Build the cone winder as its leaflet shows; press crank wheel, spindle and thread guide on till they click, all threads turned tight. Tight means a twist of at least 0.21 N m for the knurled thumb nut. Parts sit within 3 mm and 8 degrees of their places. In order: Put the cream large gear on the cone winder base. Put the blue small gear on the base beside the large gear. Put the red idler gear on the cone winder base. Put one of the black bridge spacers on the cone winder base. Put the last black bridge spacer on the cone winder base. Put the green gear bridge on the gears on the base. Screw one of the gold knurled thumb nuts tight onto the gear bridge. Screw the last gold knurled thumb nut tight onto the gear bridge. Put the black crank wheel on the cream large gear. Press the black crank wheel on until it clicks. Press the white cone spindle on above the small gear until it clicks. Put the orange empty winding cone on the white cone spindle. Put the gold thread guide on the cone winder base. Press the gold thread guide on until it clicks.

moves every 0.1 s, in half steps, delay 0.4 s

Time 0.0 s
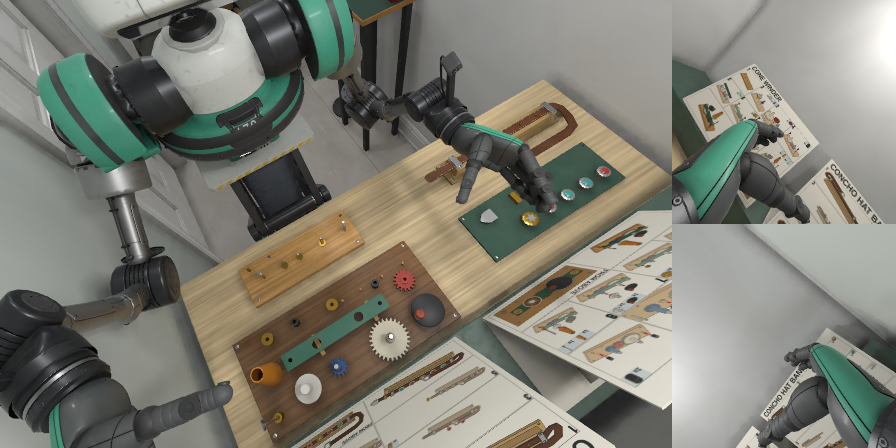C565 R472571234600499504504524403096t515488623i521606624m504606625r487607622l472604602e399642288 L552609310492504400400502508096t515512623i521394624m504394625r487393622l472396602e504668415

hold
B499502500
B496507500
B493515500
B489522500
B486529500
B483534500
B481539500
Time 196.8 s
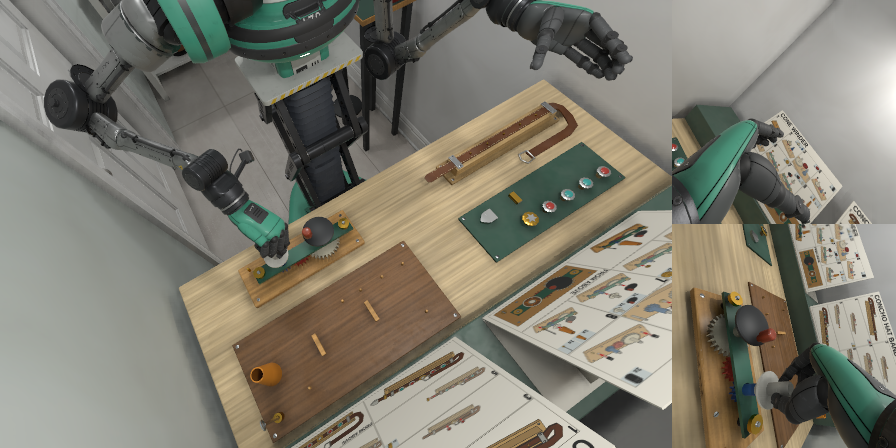C565 R451663311491592461595496468005t517532624i515561625m507545563r490543556l478542551e357616374 L584596360492504400400502509096t515512623i521394624m504394625r487393622l472396602e518658448

R500508500
R500510500t502530487i506469485
R500508500t500511497i502489497
Rt500499500i500501500
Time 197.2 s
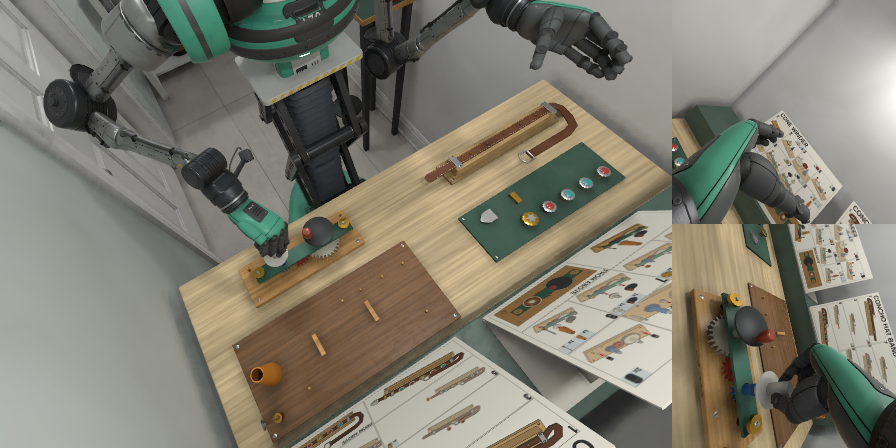C565 R451663311491592461595496468005t517532624i515561625m507545563r490543556l478542551e357616374 L584596360492504400400502509096t515512623i521394624m504394625r487393622l472396602e518658448

Rt500499500i500501500
Rt500498500i499501500
Rt500498500i499501500
Rt500495500i500505500m500499502r500499501l500499501
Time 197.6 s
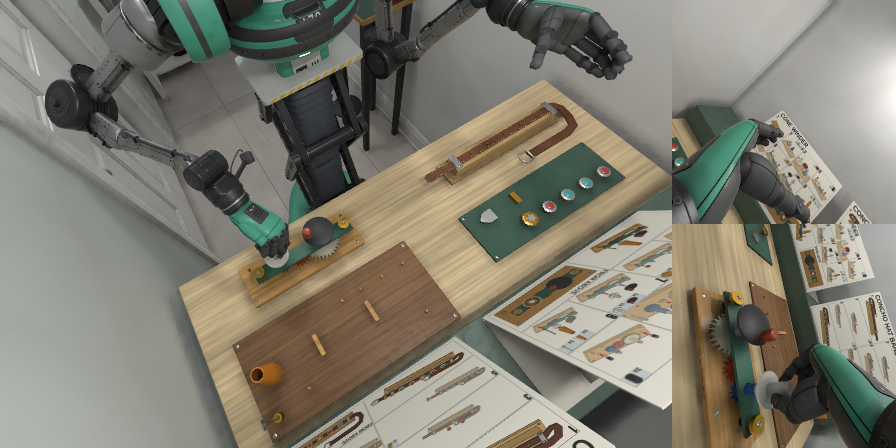C565 R451664311491592461595496468006t517532624i516561626m507545563r490543556l478542551e357616374 L584596360492504400400502509096t515512623i521394624m504394625r487393622l472396602e518658448

Rt499493500i500508499m500501504r500500503
Rt499495500i500506499m500499506r500499504l501498505
Rm500499503r500497505l500499504
R500496500m500499505r500498506l501498504
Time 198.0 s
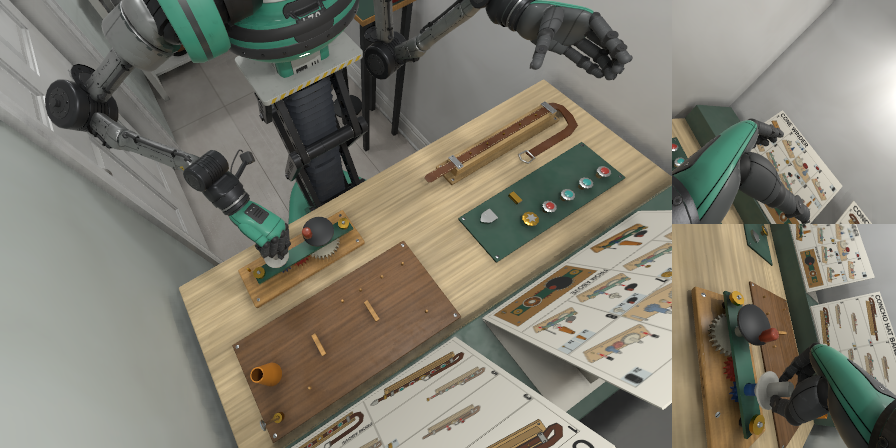C565 R451665311491592461595496468011t517529624i515564626m507545563r490543556l478542551e357616374 L584596360492504400400502509096t515512623i521394624m504394625r487393622l472396602e518658448

R500488500t499500500m499500505r500500503l501498503
R500476498r500501503l501499503
R502464490m500500502r500500502
R500456478t500496500i500504500m500500501
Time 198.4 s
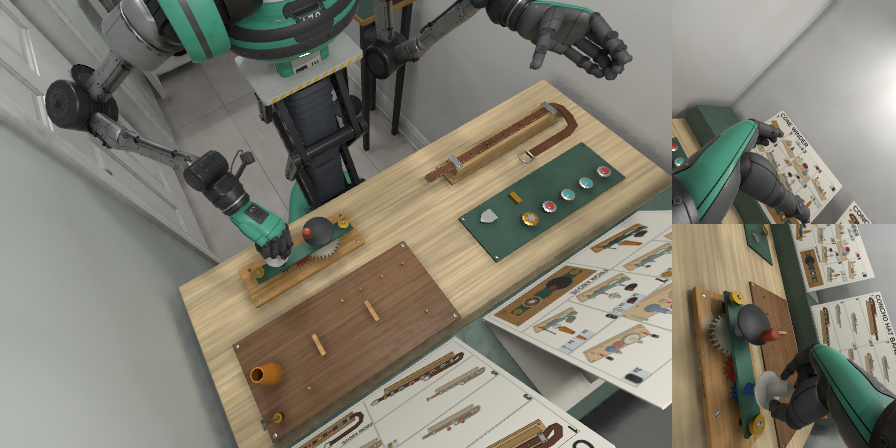C565 R451665311491592461595496468019t516523624i515571625m507544569r490541561l478540555e357616374 L584596360492504400400502509096t515512623i521394624m504394625r487393622l472396602e518658448

R497458459502504500500t500494500i500505500m500500501r500499501l500501501
R497466438502506500500
R498480420502506500500
R497492406502508500500
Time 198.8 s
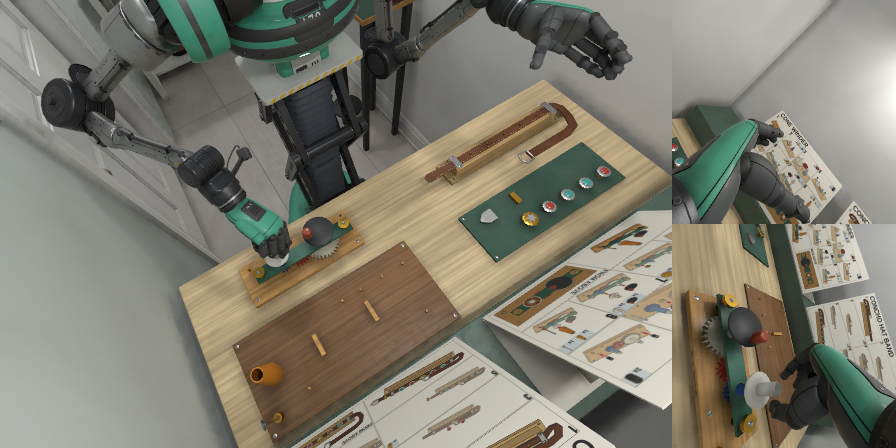C565 R451659309491592461595496468020t515523624i515571625m506544573r490541565l479538559e357615373 L584596360492504400400502509096t515512623i521394624m504394625r487393622l472396602e518658448

R492496399502510500500
R493498397502510500500
R494500399502508500500
R498500402502506500500
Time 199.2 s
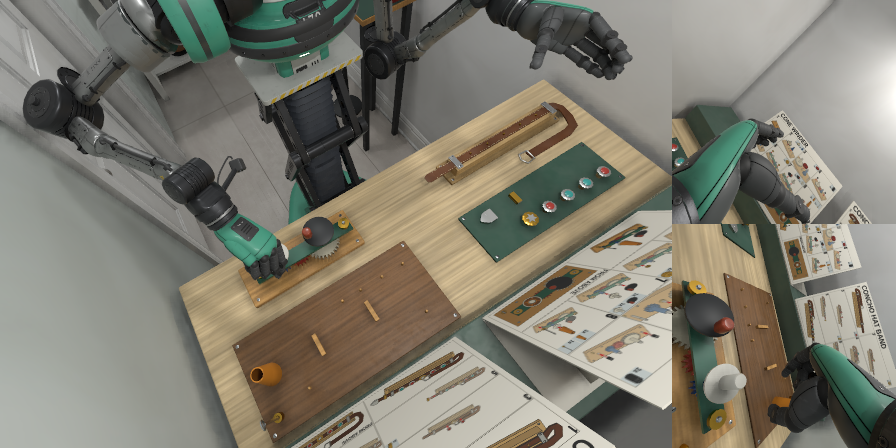C565 R451653295489592463594497465028t515517624i515576625m506544574r490540566l479539559e359608363 L584596360492504400400502509096t515512623i521394624m504394625r487393622l472396602e518658448

R498500402502506500500
R499504406502508500500
R501512419
R500520433500506500500
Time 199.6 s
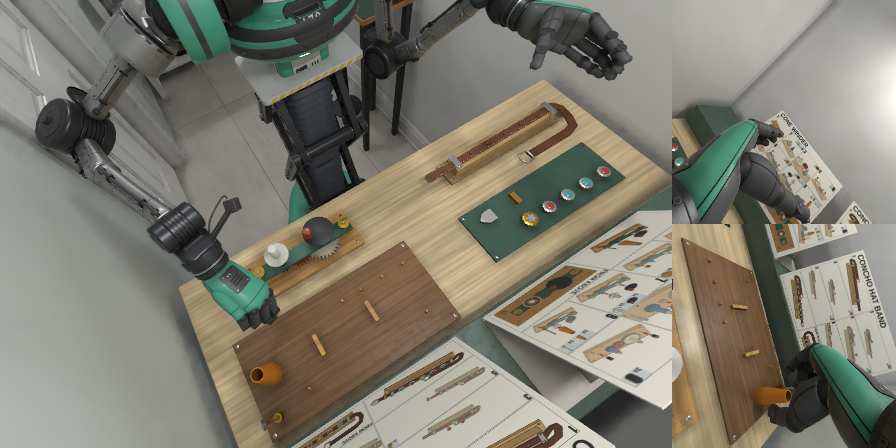C565 R449653274486593466591499459028t515517624i515576625m506544574r490540566l479539559e367610353 L584596360492504400400502509096t515512623i521394624m504394625r487393622l472396602e518658448

R500528455
R501530474
R500528490
R500520498
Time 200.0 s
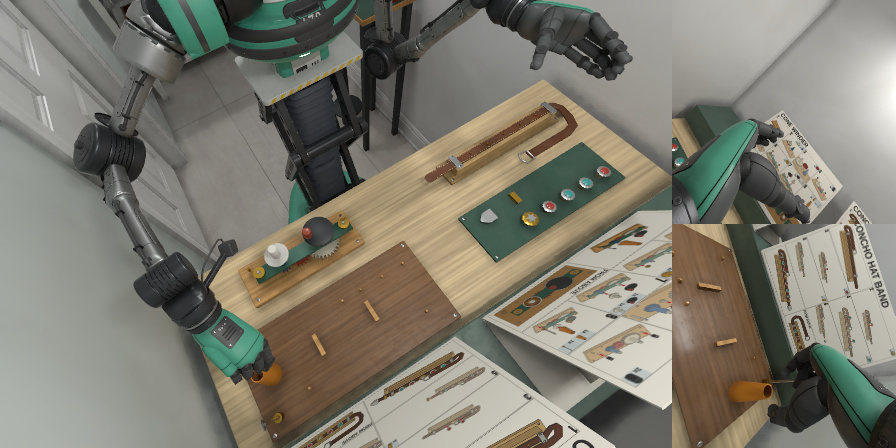C565 R449654255485594469589500455028t515517624i515576625m506544574r490540566l479539559e381618345 L584596360492504400400502509096t515512623i521394624m504394625r487393622l472396602e518658448

R500512500
hold
hold
hold
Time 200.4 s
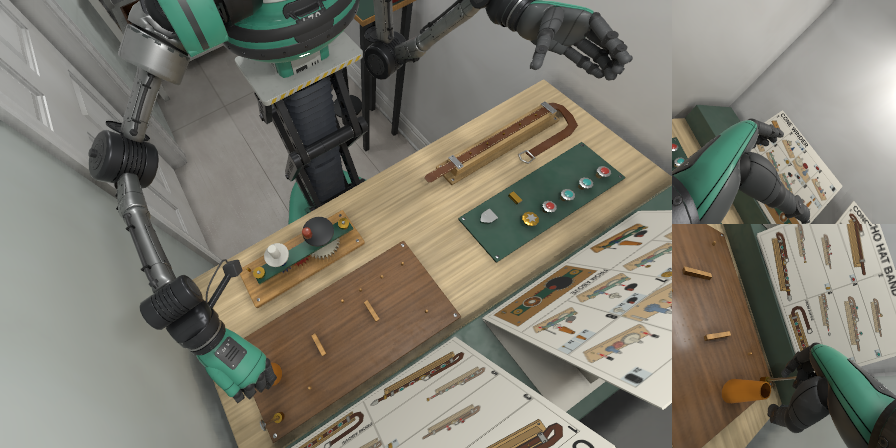C565 R449660250484594469588500453028t515517624i515576625m506544574r490540566l479539559e387620343 L584596360492504400400502509096t515512623i521394624m504394625r487393622l472396602e518658448

R500508502
R500518502500502502500
R500528500
R500534500
R500534500502500500500
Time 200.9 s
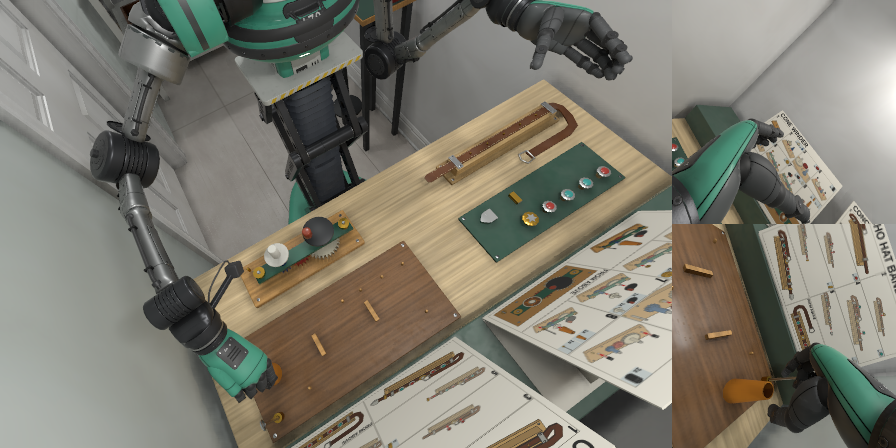C565 R449661250484594469588500453028t515517624i515576625m506544574r490540566l479539559e387621343 L584596360492504400400502509096t515512623i521394624m504394625r487393622l472396602e518658448

R498528502t500503500i500498500
R500518502t500505500i500496500
R500510500i500496500
Rt500504500i500496500
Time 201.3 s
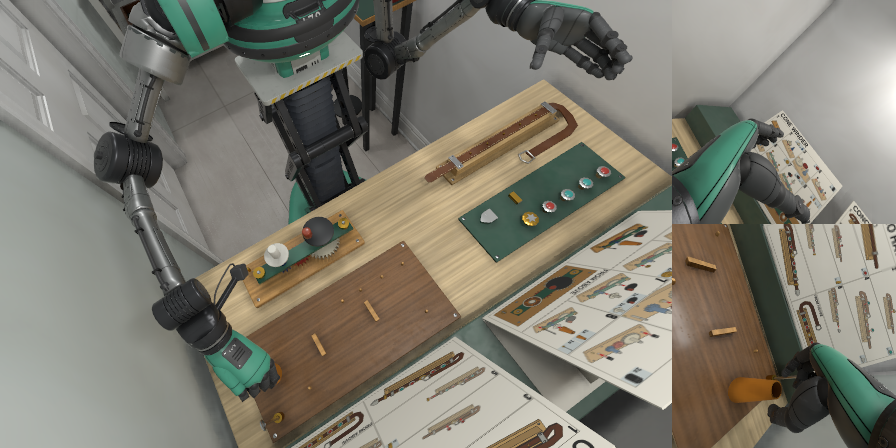C565 R449666250483594469588500452028t515517624i515576625m506544574r490540566l479539559e388623344 L584596360492504400400502509096t515512623i521394624m504394625r487393622l472396602e518658448

Rt500503500i500496500
Rt500503500i500496500
Rt500503500i500496500
Rt500503500i500496500
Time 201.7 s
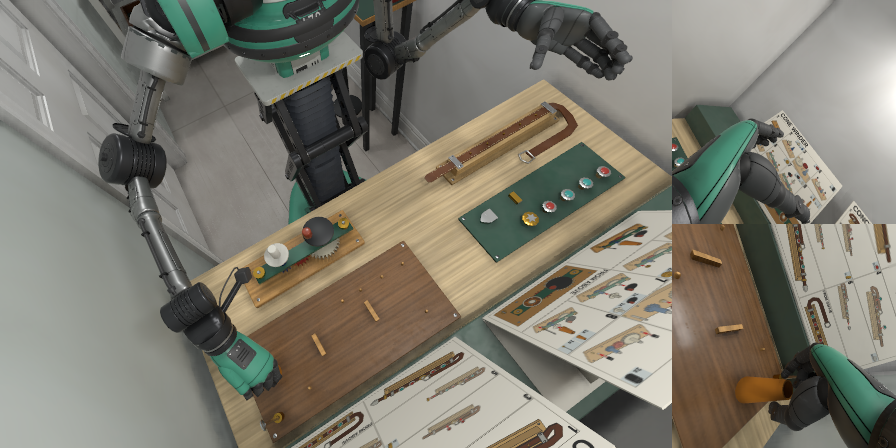C565 R449671250483594470588501452022t515521624i515573625m506544574r490540566l479539559e388624344 L584596360492504400400502509096t515512623i521394624m504394625r487393622l472396602e518658448

Rt500503500i500496500
Rt499500500i500499500
Rt500504499i500496499m500500499r500500499l500500499
Rt501509498i501492498m500500497r500500497l500500497
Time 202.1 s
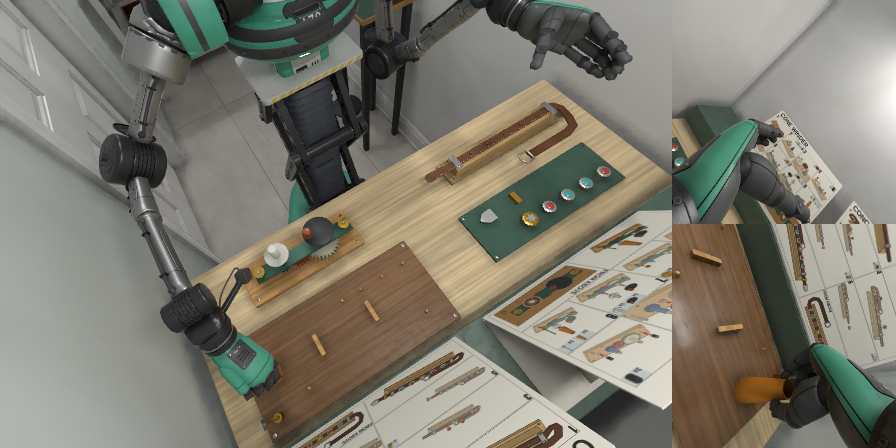C565 R449671250483594470588501452016t515525624i515568625m506544574r490540566l479539559e389624344 L584596360492504400400502509096t515512623i521394624m504394625r487393622l472396602e518658448

Rt501511497i501490497l501500497
R500498502t501510498m500500497r500500497
R499488504t501511498i501490498m500500497r500500497l501501498
R501474508m500500497l501501498
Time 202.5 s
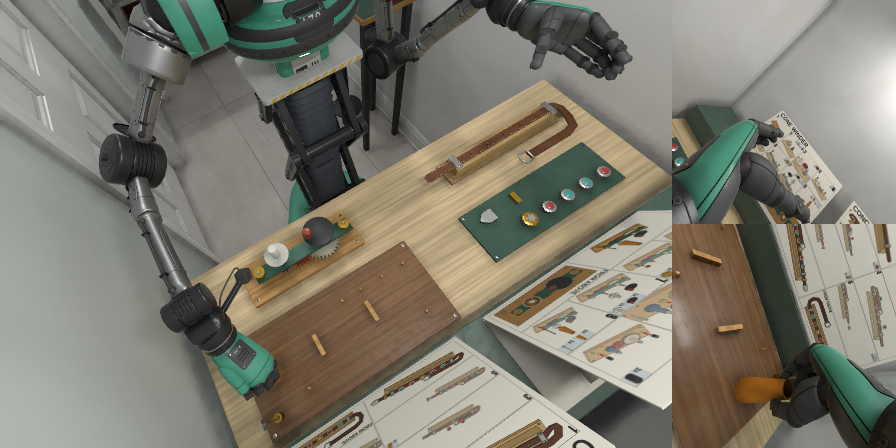C565 R449671250483594470588501452015t515526624i515567625m506544573r490540565l479539559e389624344 L584596360492504400400502509096t515512623i521394624m504394625r487393622l472396602e518658448

R501456516500498500500m500500497r500500497l500500498
R501442529500496500500i501489497m500500497l500500498
R502428543500492500500m500500497r500501497l500500498
R504418554502490500500
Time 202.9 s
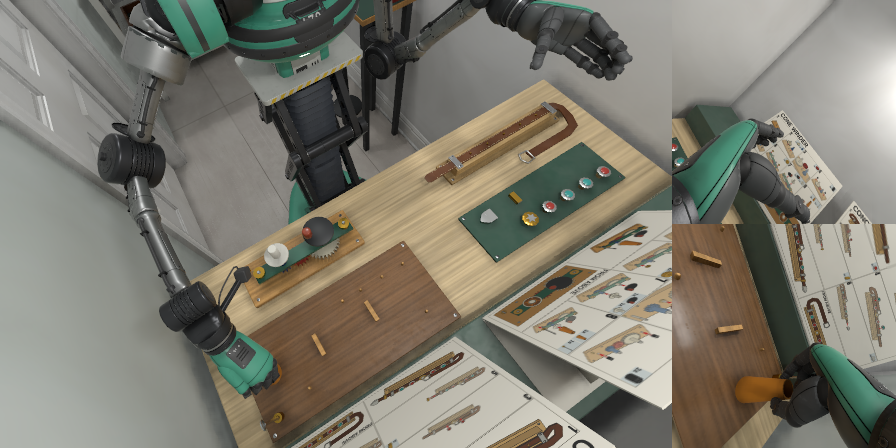C565 R449669251483594470588501452013t515527624i515566625m506544569r490540561l479540555e388624344 L584596360491504400400502509096t515512623i521394624m504394625r487393622l472396602e518658448

R503414560502490500500m500500497l500501498
R503416564502490500500m500501498r499501498
R504424568502490500500
R503434572502488500500
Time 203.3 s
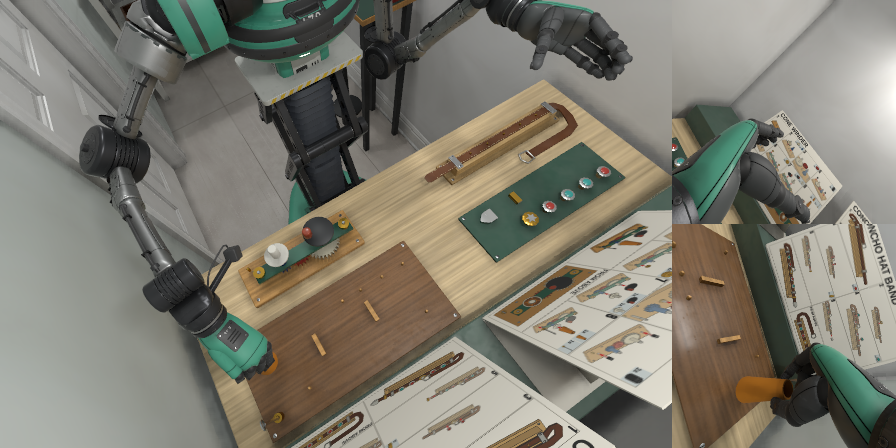C565 R449656258484594469590501456013t515527624i515566625m506544566r490540558l479540553e382620345 L584596360491504400400502509096t515512623i521394624m504394625r487393622l472396602e518658448

R502448578502488500500m500501499r500502499l500501500
R501464584504486501500
R504482580504486501500
R507494574502488498500e471466527
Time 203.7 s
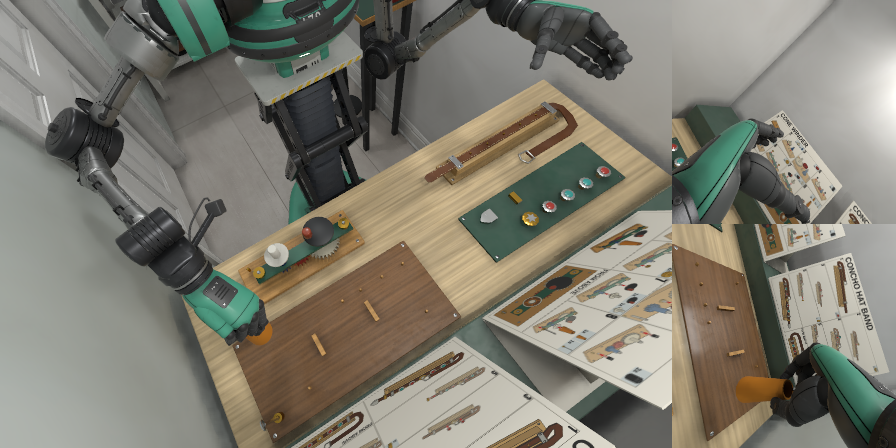C565 R450639271486593467593501463013t515527624i515566625m506545563r490541556l478541551e373611348 L584596360491504400400502509096t515512623i521394624m504394625r487393622l472396602e518658448

R507500570502488498500e484522530
R505502574502486500500
R503504582502486500500
R502506576502488500500
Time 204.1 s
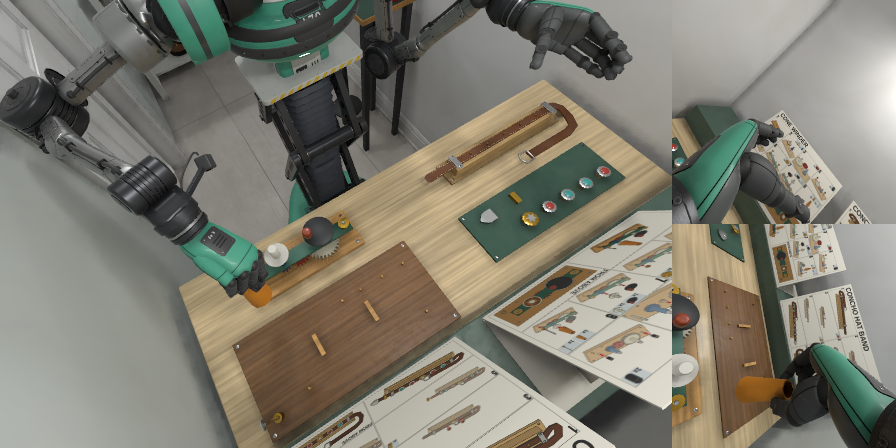C565 R450633288488594467596502472014t515527624i515566625m506545562r490543556l478542551e363599353 L584596360491504400400502509096t515512623i521394624m504394625r487393622l472396602e518658448

R499510561502490500500
R501510539
R501510518500496500500
R501506506
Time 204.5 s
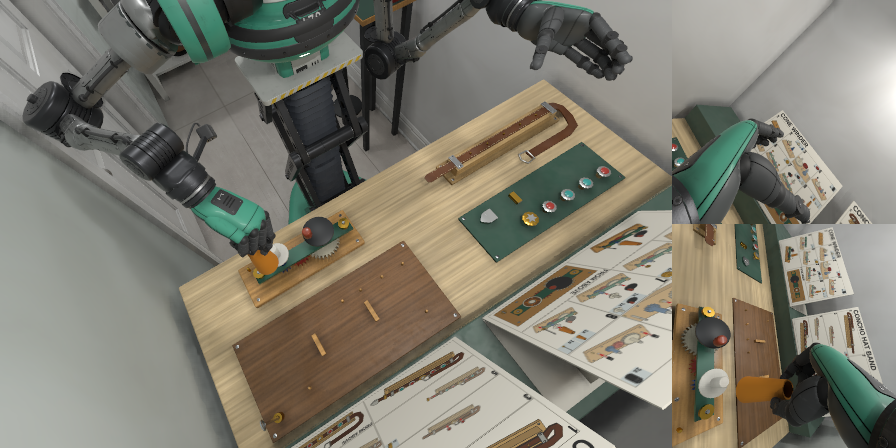C565 R451634304492594466598501481014t515527624i515566625m506545562r490543556l478542551e360608361 L584596360491504400400502509096t515512623i521394624m504394625r487393622l472396602e518658449

R500504502502500500500
R500500500
hold
hold
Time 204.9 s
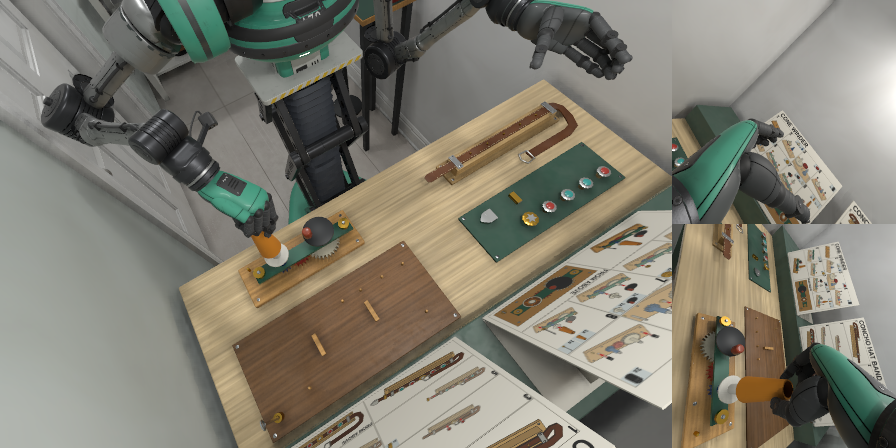C565 R451636311494594466599501485014t515527624i515566625m506545562r490543556l478542551e360614366 L584596360491504400400502509096t515512623i521394624m504394625r487393622l472396602e518658448

R500502502
R499506504
R498508502
R500510500
R500510500t500510497
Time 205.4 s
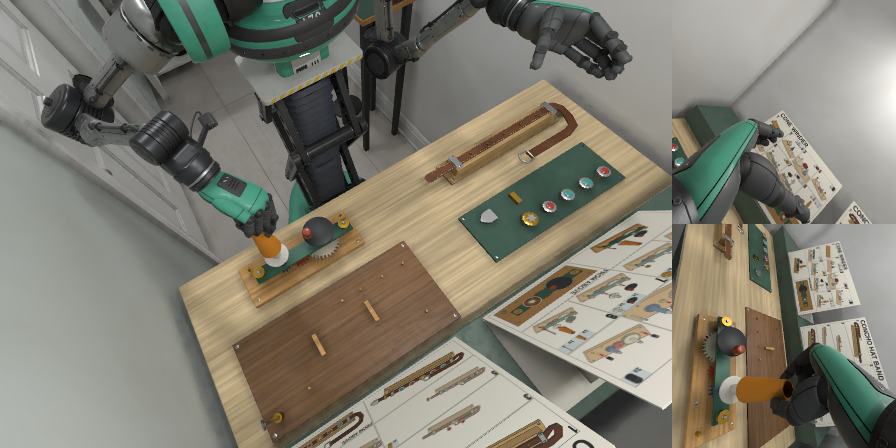C565 R451636311493594466599502485014t515527624i515566625m506545562r490543556l478542551e360614366 L584596360492504400400502509096t515512623i521394624m504394625r487393622l472396602e518658448

R500512502
R500512500
R500512500
R500510500
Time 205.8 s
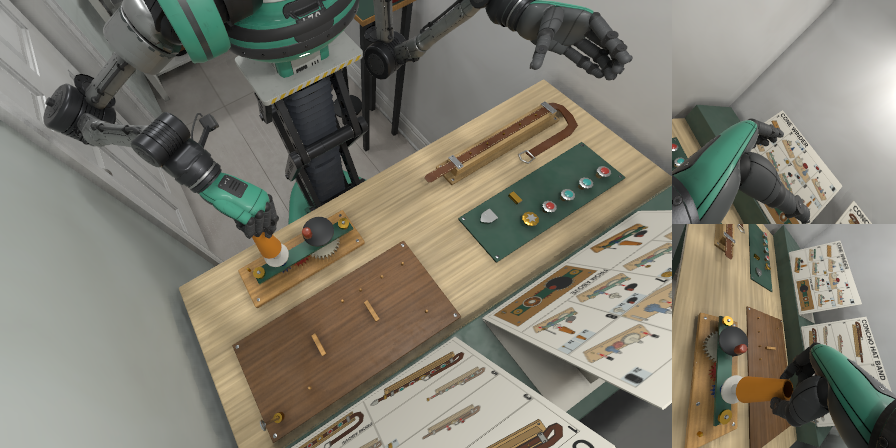C565 R451638312493594466599502485014t515527624i515566625m506545562r490543556l478542551e360615367 L584596360492504400400502509096t515512623i521394624m504394625r487393622l472396602e518658448

R500510502
R500510500
R500510500
R500512500
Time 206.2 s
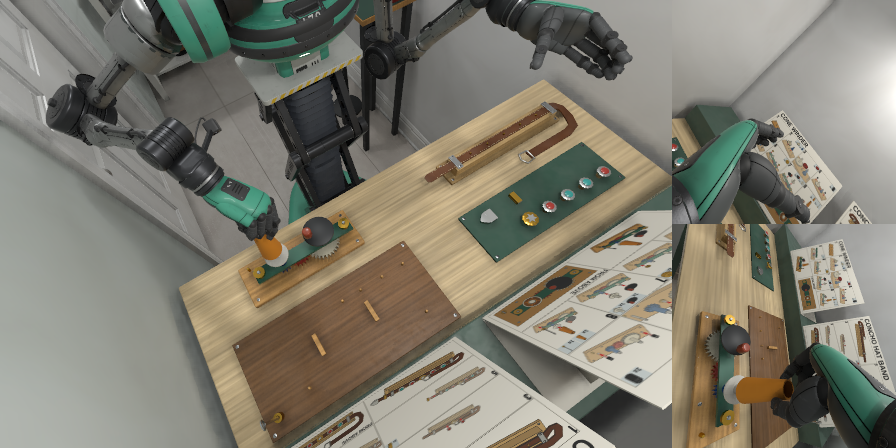C565 R451640312493594466599502485014t514527624i515566625m506545562r490543556l478542551e360616368 L584596360492504400400502509096t515512623i521394624m504394625r487393622l472396602e518658448

R500512500
R500512500
R500510502
R500510502
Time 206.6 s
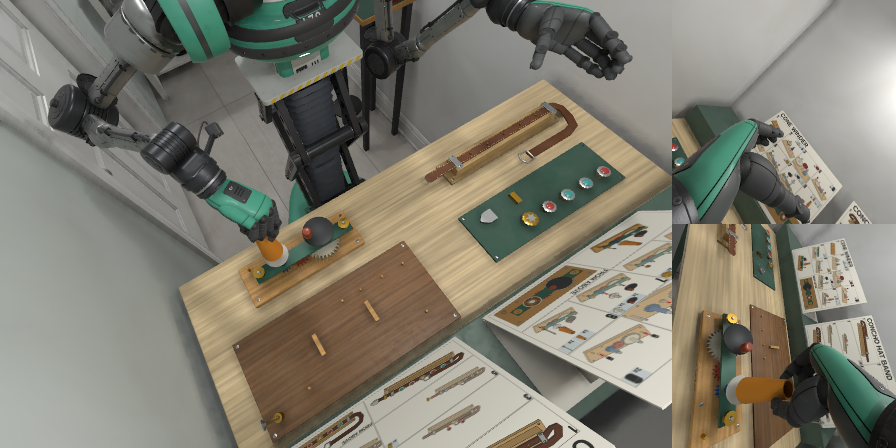C565 R451642312493594466599502485014t514527624i515566625m506545562r490543556l478542551e360617369 L584596360492504400400502509096t515512623i521394624m504394625r487393622l472396602e518658448

R500510500
R500512500
R500512500
R500510500
